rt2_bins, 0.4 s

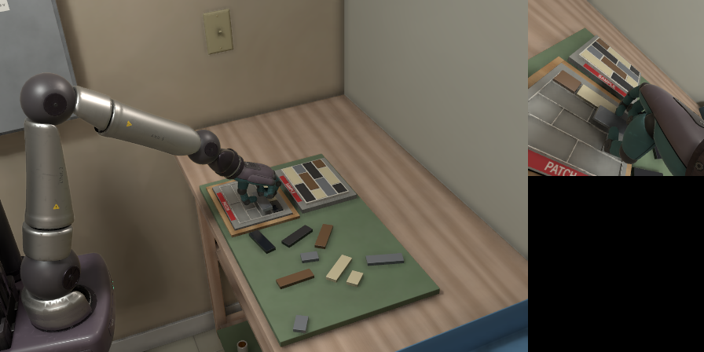R 534 199 48, 8 1 -100, 99 15 8, 11, tips 17 28 107, 18 64 108, 6 45 63, -10 42 56, -22 42 51. Base. Camera 344 -1052 969, 13 82 -56, 98 -20 -7

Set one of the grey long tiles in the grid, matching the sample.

0 129 128 128 128 128 128 255 128 128 128 128 128 128 128 128 128 128 128 128 128 128 128 128 128 128
